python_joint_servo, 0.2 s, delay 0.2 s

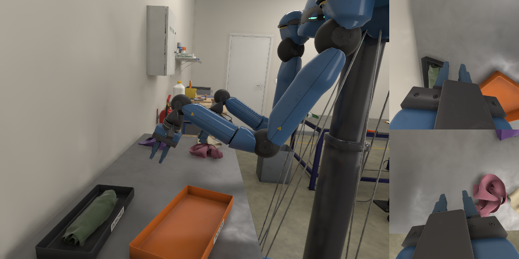R joints -9 -5 127 -4 -101 -3, 452 -175 135, 36 -1 -93, 17 -98 8, 40. L joints -13 19 96 -5 -93 -79, 608 109 131, 38 -1 -93, -93 3 -38, 27. Torso joints 756. Base. Camera 417 973 469, 6 -97 -24, -100 -8 5
right.servo_j([-0.149, -0.085, 2.217, -0.070, -1.766, -0.060])
right.gripper.move(0.040)
left.servo_j([-0.234, 0.331, 1.672, -0.083, -1.625, -1.386])
left.gripper.move(0.027)
torso.move(0.756)
base.move(0.000, 0.000, 0.000)

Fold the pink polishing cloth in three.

right.servo_j([-0.095, -0.148, 2.266, -0.057, -1.784, 0.187])
